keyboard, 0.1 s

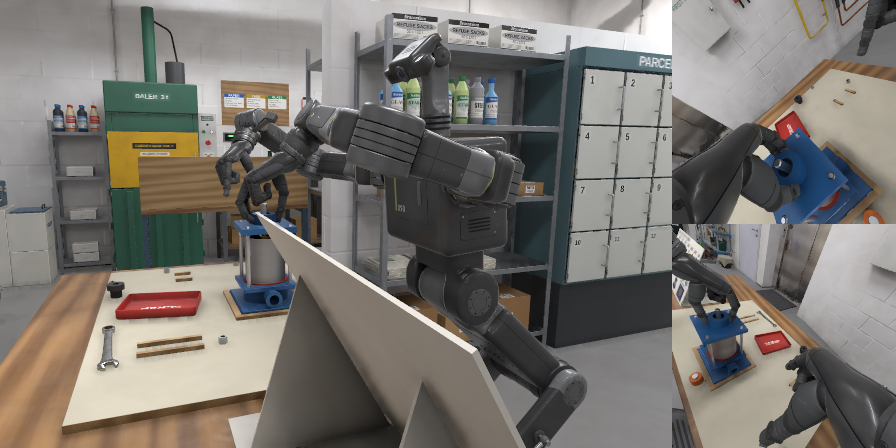R -240 112 1218, 26 94 -22, -63 0 -78, 65, tips 15 -8 124, 15 100 126, 6 44 74, -10 41 66, -22 39 60. L -149 144 981, -2 100 4, 99 2 17, 39, tips 15 -19 124, 24 -73 126, 7 -73 126, -10 -43 56, -22 -42 51. Base. Camera 343, 0 16 99, 100 -1 0

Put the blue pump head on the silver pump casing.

L> f4 x15
